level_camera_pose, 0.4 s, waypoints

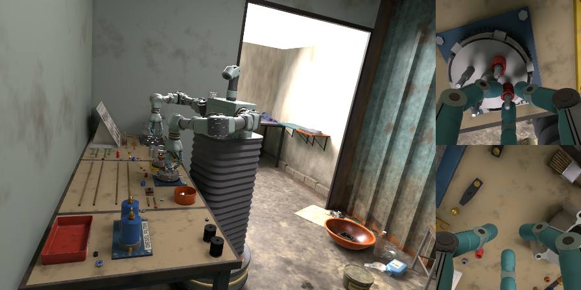R -399 432 1837, 1 100 0, 40 0 -92, 30, tips 0 -23 147, 20 11 147, -20 11 147. L -185 475 1328, -1 100 0, -56 -1 83, 17, tips 0 16 146, 14 -8 146, -15 -8 146. Base. Camera 550, 3 24 97, 99 -13 0
R400608709501600500540500408030t500500500i500500500m500500500 L454619582499600500444499583017t500500500i500500500m500500500 B500500500

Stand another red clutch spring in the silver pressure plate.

R376620699500600500568500427030m501500500 L457601580499600500442499582029t500506500i505497501m496498500
